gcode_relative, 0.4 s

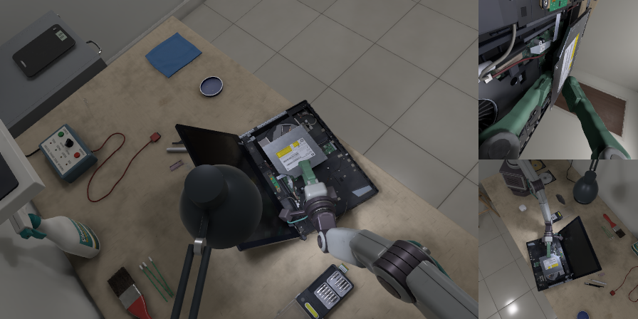R 351 -543 782, 20 -92 -35, 7 -34 94, 14. Camera 372 -196 1590, 17 -42 -89, -98 -3 -17

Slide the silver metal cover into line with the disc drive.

G91 G1 X-0.1 Y0.0 Z0.0 A0.0 B0.0 C0.5 S0.0
